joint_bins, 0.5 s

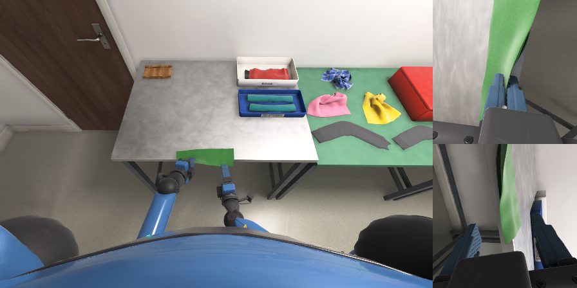R joints -50 -19 87 -90 -41 14, 417 -37 14, 95 13 -29, 28 4 96, 68. L joints -11 -19 101 14 -29 -97, 472 112 16, 76 -27 -59, -61 2 -79, 6. Torso joints 771. Base. Head 0 60. Camera 97 0 830, 50 0 -87, 0 -100 0

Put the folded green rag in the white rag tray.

131 133 112 98 130 156 185 128 128 128 128 128 128 0 128 128 128 128 128 128
